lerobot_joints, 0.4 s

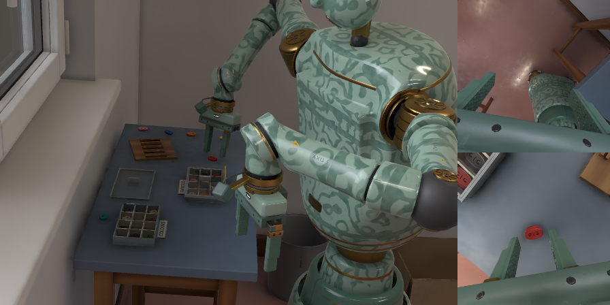R joints 70 115 -103 138 79 -51 8, 233 -431 27, 14 9 -99, 57 -82 1, 42. L joints 104 61 -86 116 132 -116 94, 455 280 190, -1 0 -100, 0 -100 0, 110. Torso joints 248. Base. Camera 963 1216 868, -39 -82 -42, -92 39 7
{"right_j1.pos": 70.1, "right_j2.pos": 115.0, "right_j3.pos": -103.2, "right_j4.pos": 138.0, "right_j5.pos": 78.6, "right_j6.pos": -50.7, "right_j7.pos": 8.5, "right_grip.pos": 39, "left_j1.pos": 103.7, "left_j2.pos": 61.0, "left_j3.pos": -86.3, "left_j4.pos": 116.3, "left_j5.pos": 132.4, "left_j6.pos": -115.9, "left_j7.pos": 94.1, "left_grip.pos": 100, "t1.pos": 248.4, "forward.pos": 0.0, "left.pos": 0.0, "turn_left.pos": 0.0}

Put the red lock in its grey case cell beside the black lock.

{"right_j1.pos": 70.0, "right_j2.pos": 113.7, "right_j3.pos": -102.1, "right_j4.pos": 138.0, "right_j5.pos": 78.7, "right_j6.pos": -51.8, "right_j7.pos": 10.3, "right_grip.pos": 39, "left_j1.pos": 103.7, "left_j2.pos": 61.0, "left_j3.pos": -86.4, "left_j4.pos": 116.3, "left_j5.pos": 132.4, "left_j6.pos": -115.9, "left_j7.pos": 94.1, "left_grip.pos": 100, "t1.pos": 248.4, "forward.pos": 0.1, "left.pos": 0.0, "turn_left.pos": 0.0}
